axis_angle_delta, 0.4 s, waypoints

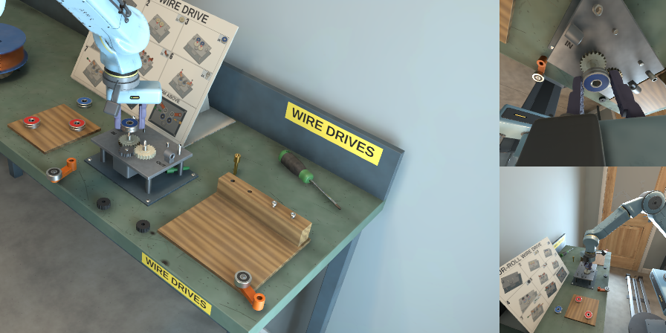R 613 101 106, -1 0 -100, 79 -61 -1, 36. Base. Camera -2 -619 707, 68 44 -59, 62 -77 14

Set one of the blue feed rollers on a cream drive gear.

position: 0.1 0.2 -0.7; rotation: -0.74 0.43 0.52 0.1; gripper: 0.0
